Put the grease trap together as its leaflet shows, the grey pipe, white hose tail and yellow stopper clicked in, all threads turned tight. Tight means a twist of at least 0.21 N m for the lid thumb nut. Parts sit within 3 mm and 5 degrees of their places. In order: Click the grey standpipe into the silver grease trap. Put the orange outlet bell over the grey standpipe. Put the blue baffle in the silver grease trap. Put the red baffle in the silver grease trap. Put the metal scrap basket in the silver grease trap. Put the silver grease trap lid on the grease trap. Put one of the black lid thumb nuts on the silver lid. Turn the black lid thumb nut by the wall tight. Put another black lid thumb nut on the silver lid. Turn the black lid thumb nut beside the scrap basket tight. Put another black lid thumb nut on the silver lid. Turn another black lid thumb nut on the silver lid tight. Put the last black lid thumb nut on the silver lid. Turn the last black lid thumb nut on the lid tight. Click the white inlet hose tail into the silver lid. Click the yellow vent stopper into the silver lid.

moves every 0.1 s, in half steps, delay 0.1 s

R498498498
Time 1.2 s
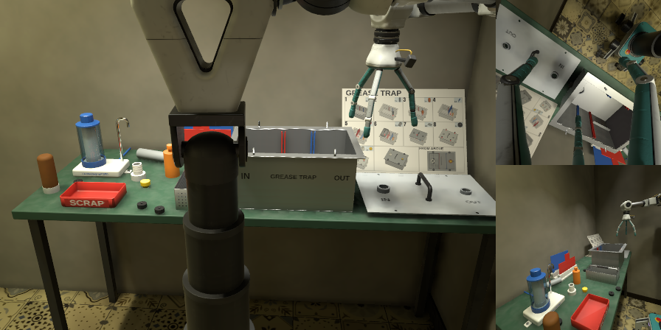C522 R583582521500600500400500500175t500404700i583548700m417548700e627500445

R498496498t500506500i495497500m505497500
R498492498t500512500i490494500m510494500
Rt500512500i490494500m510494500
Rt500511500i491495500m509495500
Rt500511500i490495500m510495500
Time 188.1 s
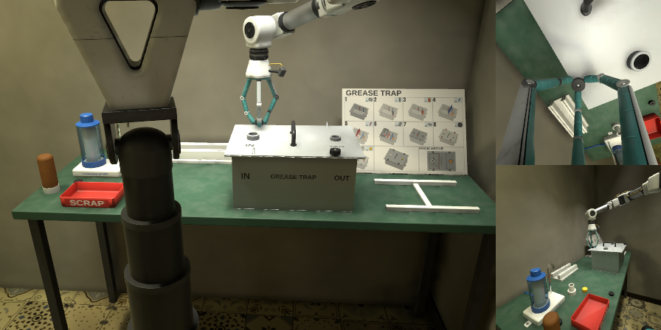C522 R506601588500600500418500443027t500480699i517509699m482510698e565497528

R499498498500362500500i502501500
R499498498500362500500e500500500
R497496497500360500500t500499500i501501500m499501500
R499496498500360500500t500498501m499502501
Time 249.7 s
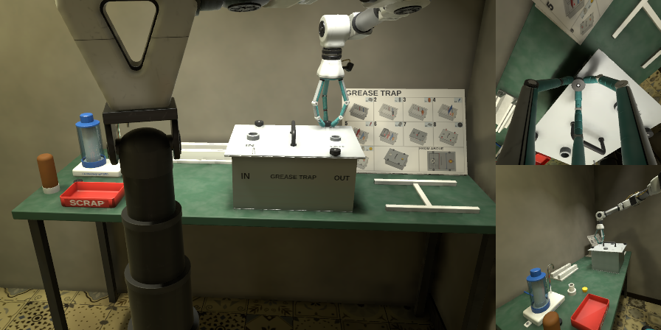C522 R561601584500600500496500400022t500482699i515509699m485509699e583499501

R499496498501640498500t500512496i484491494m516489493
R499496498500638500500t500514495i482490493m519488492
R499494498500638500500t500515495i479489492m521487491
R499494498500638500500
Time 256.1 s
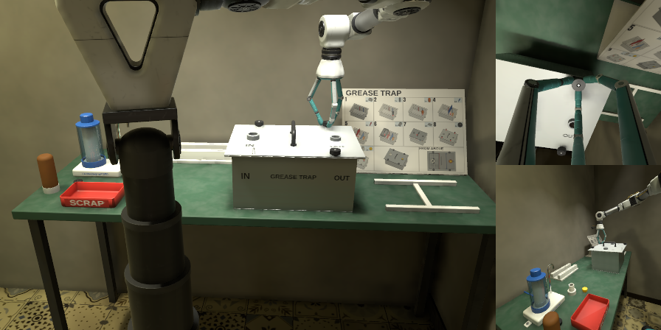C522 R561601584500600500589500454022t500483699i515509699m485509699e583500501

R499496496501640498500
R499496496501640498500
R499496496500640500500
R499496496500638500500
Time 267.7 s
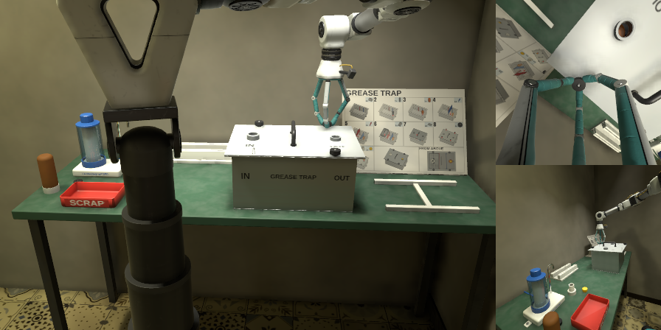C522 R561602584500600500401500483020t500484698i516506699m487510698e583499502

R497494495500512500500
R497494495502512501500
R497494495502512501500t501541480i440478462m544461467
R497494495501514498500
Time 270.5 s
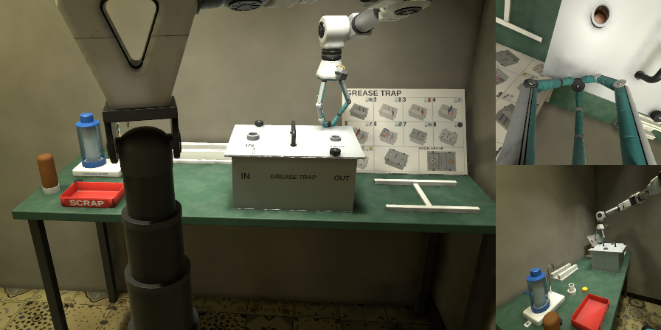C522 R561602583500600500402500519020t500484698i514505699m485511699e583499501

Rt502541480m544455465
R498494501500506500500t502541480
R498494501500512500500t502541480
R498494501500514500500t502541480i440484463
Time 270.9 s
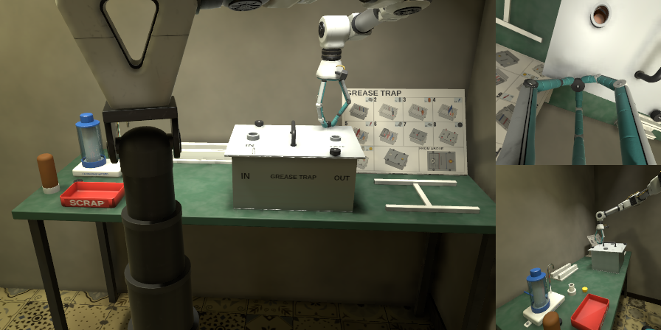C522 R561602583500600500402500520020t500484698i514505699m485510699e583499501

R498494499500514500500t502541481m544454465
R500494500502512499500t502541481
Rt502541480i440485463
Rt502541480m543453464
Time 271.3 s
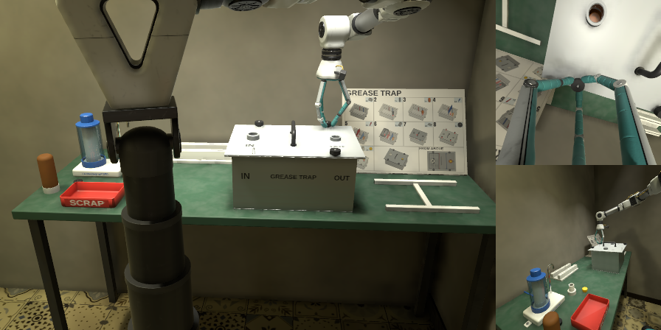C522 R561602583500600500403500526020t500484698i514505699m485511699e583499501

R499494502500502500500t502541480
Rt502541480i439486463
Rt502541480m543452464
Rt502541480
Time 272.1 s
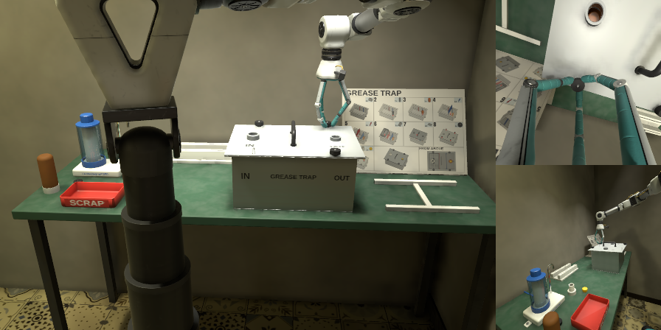C522 R561602583500600500404500527022t500483698i515504699m486511699e583499501

Rt500499500i500502500m497500500
R499496498t500499499i499502499m497500500
Rt500495500i503505499m495502500
Rt500493501i505507500
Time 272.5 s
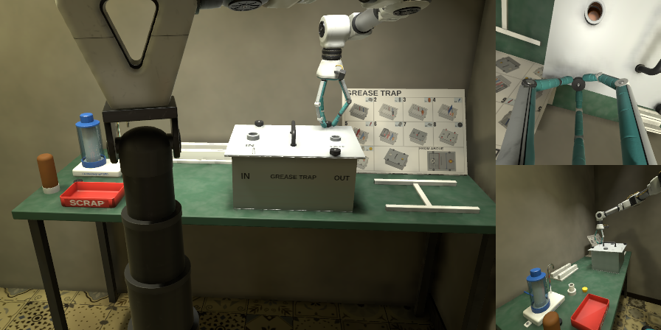C522 R561601584500600500404500528027t500480698i518506699m483512699e583499502

Ri505507500m497501500
Rt500498501i502503500m498500500
hold
Ri499499500
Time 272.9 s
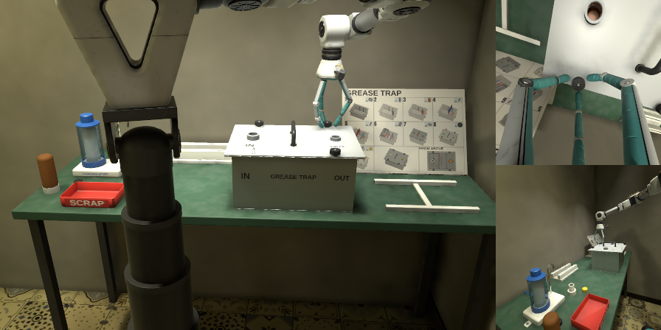C522 R561601584500600500404500528039t500474699i523514699m478513699e583499501

hold
R497498495
hold
hold
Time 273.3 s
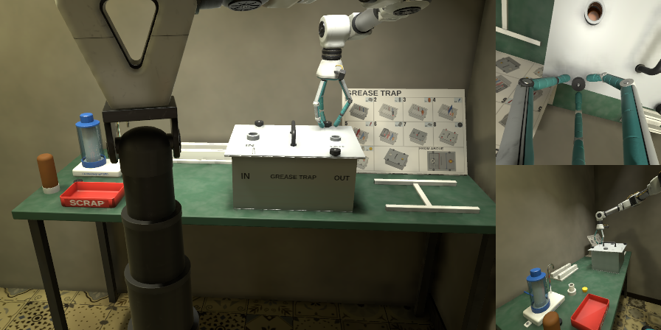C522 R561601584500600500404500528039t500474699i522513699m478513699e583499501

R499498498
hold
hold
R499480498
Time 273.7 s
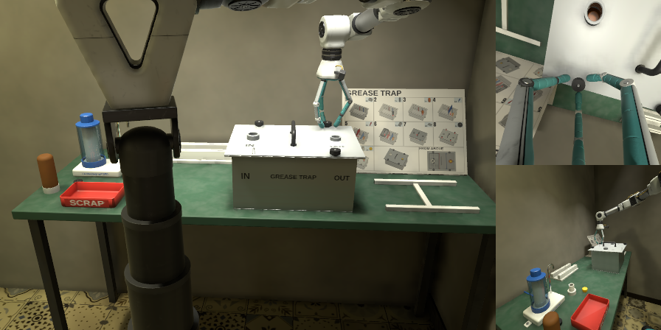C522 R561602584500600500404500528039t500474699i522513699m478513699e583499501

R497460497
R497434497
R497420497
R499424498
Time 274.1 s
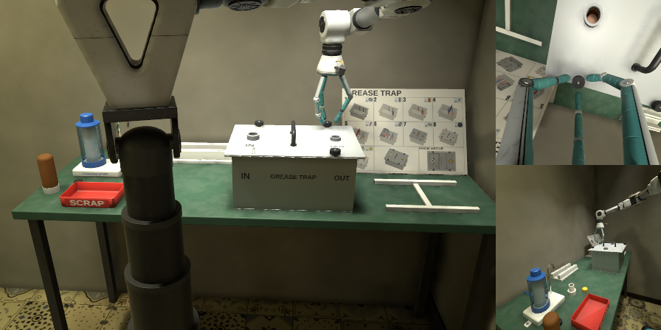C522 R561597584500600500404500528039t500474699i522513699m478513699e583498500

R499438498
R499464498
hold
hold
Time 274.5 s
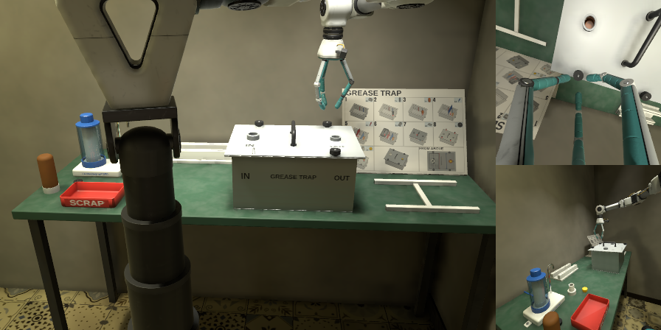C522 R561586584500600500404500528039t500474699i522513699m478513699e584496498

R497496497
hold
hold
B502507500
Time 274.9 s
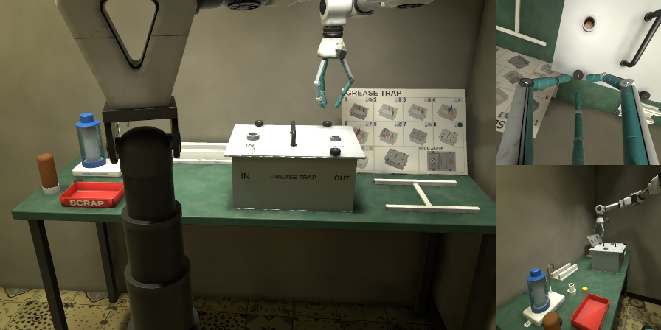C522 R561585584500600500404500528039t500474699i522513699m478513699e584496498

B504520500
B507535500
B509547500
B511556500
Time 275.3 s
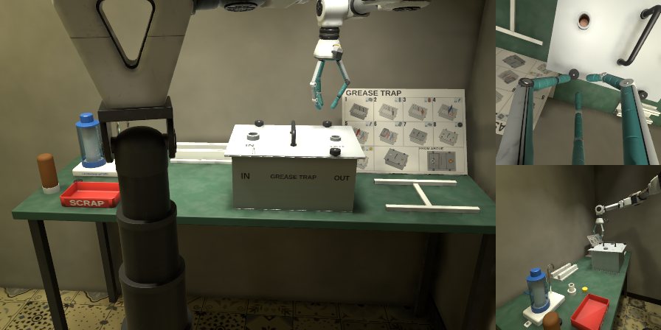C522 R556586584499600500404499528039t500474699i522513699m478513699e577496498

B512561500
B513561500
B513558500
R508502500500500500500 B511552500
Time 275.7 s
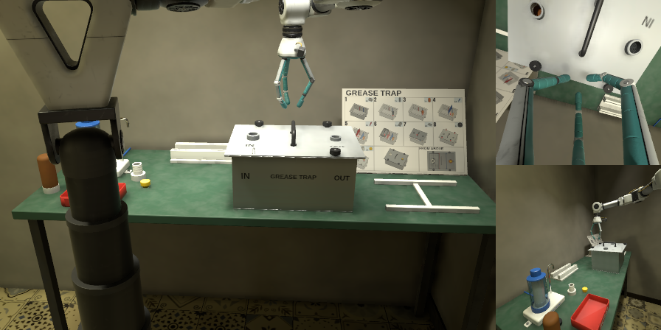C522 R528585582500600500404500528039t500474699i522513699m478513699e552496497

R511504499 B509543500
B506530500
B504517500
hold
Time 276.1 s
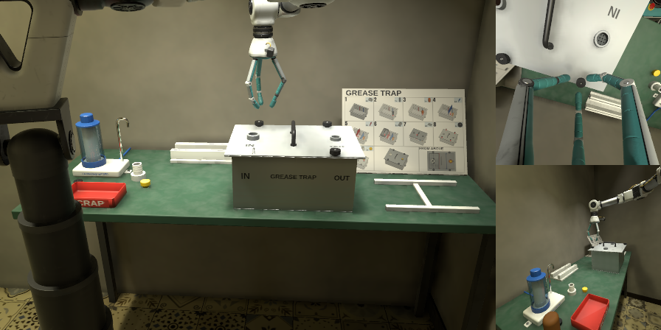C522 R509585582501600500404501528039t500474699i522513699m478513699e533496497

hold
hold
hold
hold
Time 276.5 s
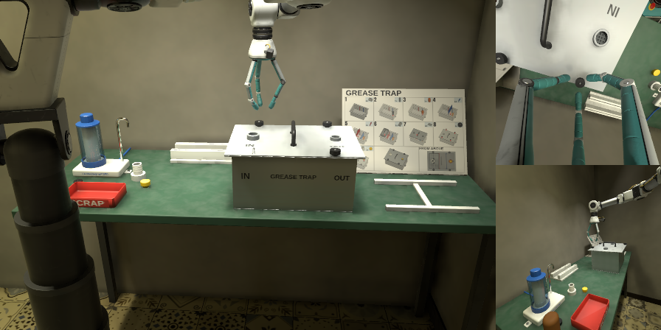C522 R510586583500600500404500528039t500474699i522513699m478513699e532496497

hold
R481496495501490498500t500498500i502501500m498501500 B500500500
R471500494500478500500
R450504494500458500500
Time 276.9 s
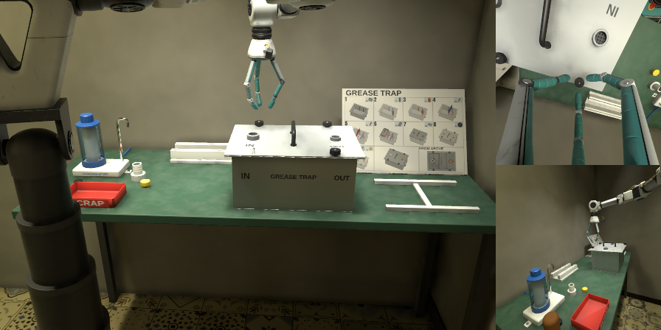C522 R508585582500600500404500527040t500474699i522513699m477514699e531496497

R433506493500444500500
R412508494500428500500
R398510492500418500500
R390510492500410500500
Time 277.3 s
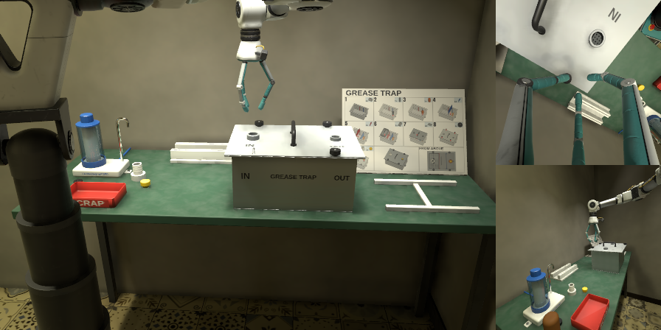C522 R498587582500600500400500497043t500472699i524514699m476514699e530497500

R389510489500408500500
R389510489500406500500
R389510489500408500500
R388510491500408500500e467510551
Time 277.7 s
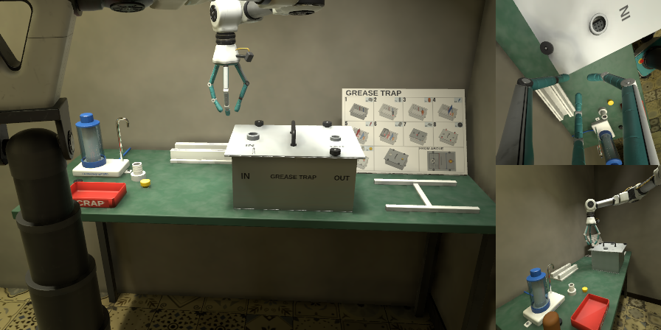C522 R480589581500600500416500445043t500472699i524514699m476514699e526500507

R388510491498408499500
R388510491500408500500
R389512489500408500500
R389512489500408500500
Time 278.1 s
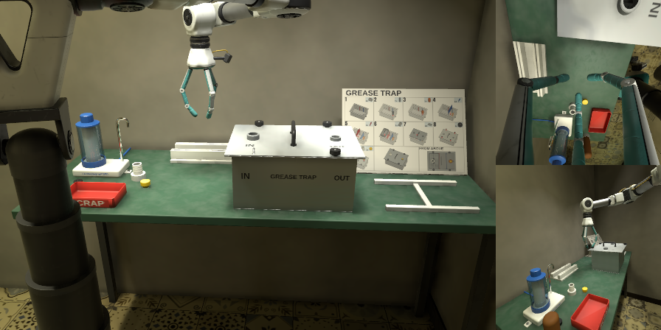C522 R461591580501600500458500409043t500472699i524514699m476514699e520502517

R389512489500408500500
R388510491500406500500
R388510491500406500500
R389510489500408500500
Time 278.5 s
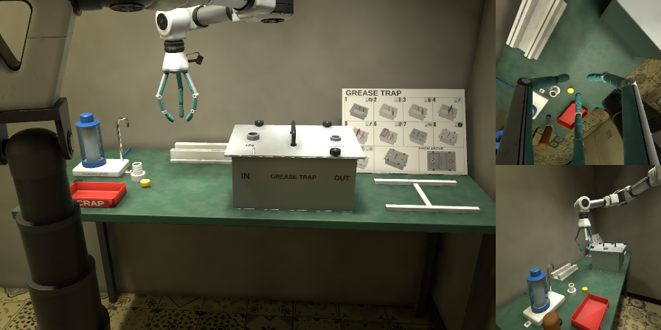C522 R442594579501600500512500401043t500472699i524514699m476514699e511505527

R389512489500408500500e433510554
R389512489500408500500
R388510491499408502500
R388510491499408502500
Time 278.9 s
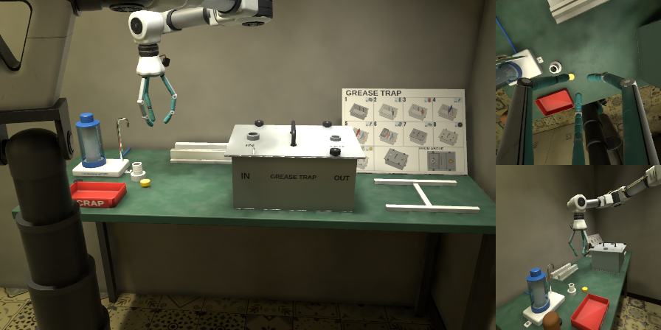C522 R420597578501600500568499427043t500472699i524514699m476514699e495508539

R390510492499408502500
R390512492500408500500
R390512492500408500500
R388512491500408500500
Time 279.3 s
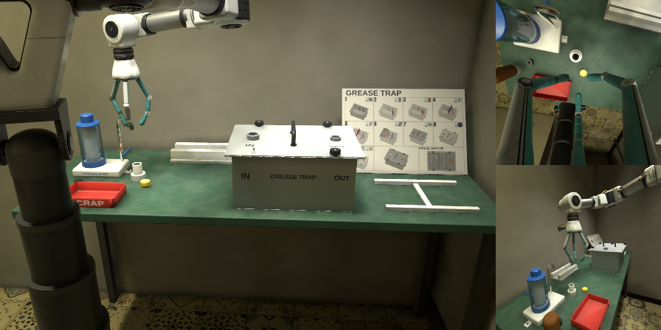C522 R403599577501600500594499467043t500472699i524514699m476514699e484510545

R389510489500406500500
R389510489501406502500
R389510489501406502500
R389516489499408502500
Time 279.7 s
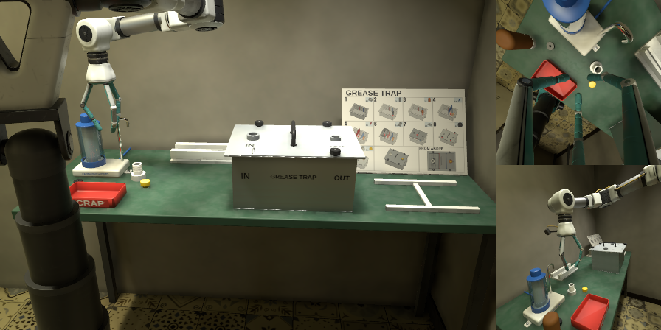C522 R382601576501600500596499529043t500472699i524514699m476514699e463512552

R391524490500408500500
R396544491500414500500
R407564492502422501500
R427584494502438501500
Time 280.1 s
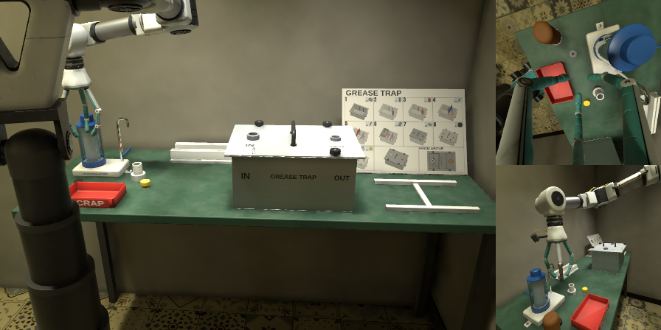C522 R365605575501600499572500570043t500472699i524514699m476514699e449514554

R448598493502454501500
R468604495501472502500
R482602497501484502500
R492584498
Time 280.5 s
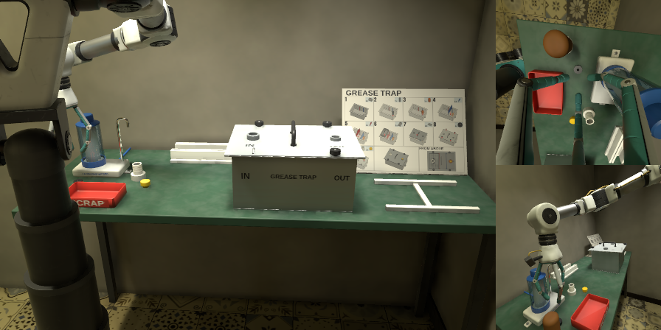C522 R355621575501600500547500588043t500472699i524514699m476514699e436523551

R497564497
R499536498
hold
hold
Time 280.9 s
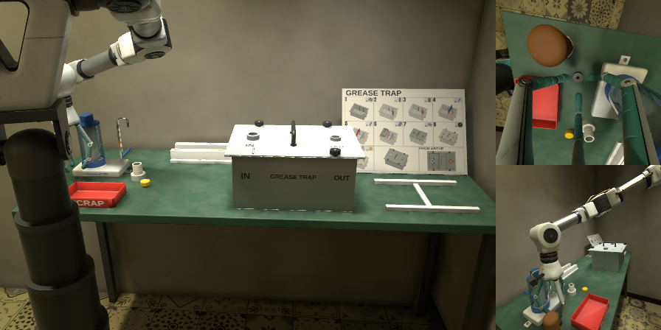C522 R354634575500600500544500590043t500472699i524514699m476514699e433529549

hold
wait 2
R500498500
hold
hold
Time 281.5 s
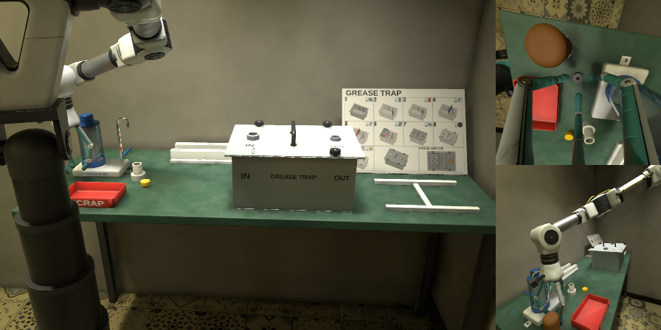C522 R354635575500600500544500590043t500472699i524514699m476514699e433529548

hold
R501514496
R504532495
R504546493
R504548495
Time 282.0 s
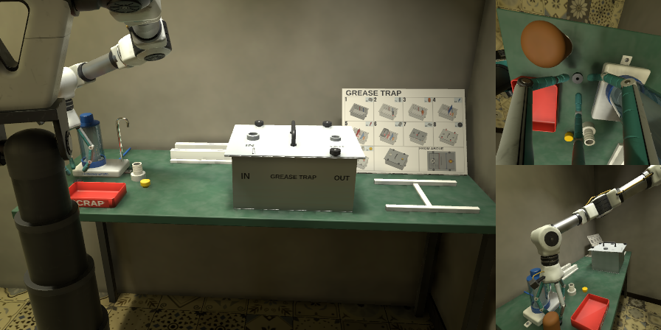C522 R354637575500600500544500590043t500472699i524514699m476514699e433531548

R501546496
R501542498
R501526498
hold
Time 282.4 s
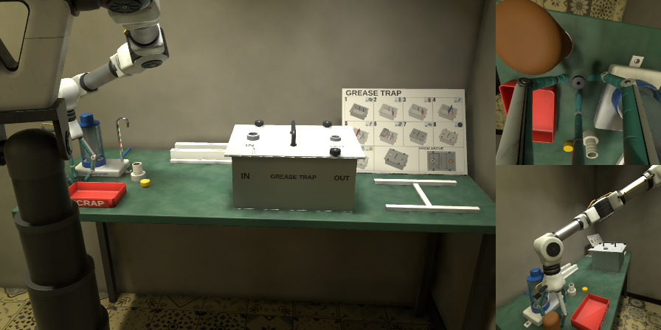C522 R355646574500600500544500590043t500472699i524514699m476514699e430536545

R499500498
Rt500502500i499499500m502499500
Rt500508500i494496500m506496500
Rt500511500i491495500m510494500
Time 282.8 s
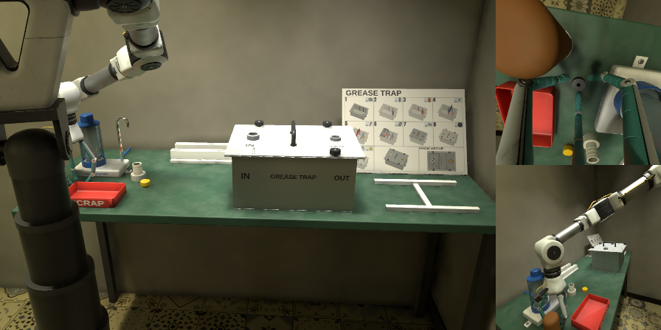C522 R355647574500600500544500590042t500472699i524514699m476514699e430536545

Rt500511500i490495500m509494500
Rt500502499i497499499m503498499
Rt500507497i490494496m510494496
Rt500513495i483489493m518490493
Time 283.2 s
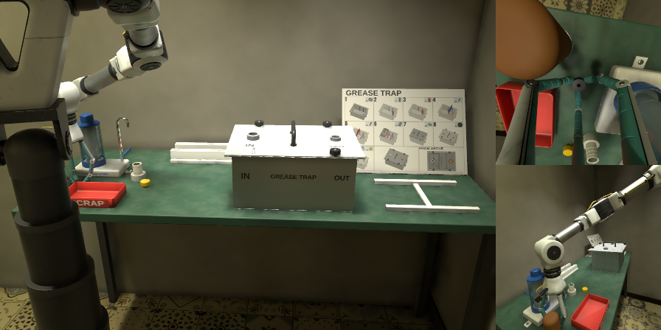C522 R355647574500600500544500590025t500482700i517510700m483510700e430536545

Rt500515495i481489492m520489492
hold
Ri480490493
Ri480489493
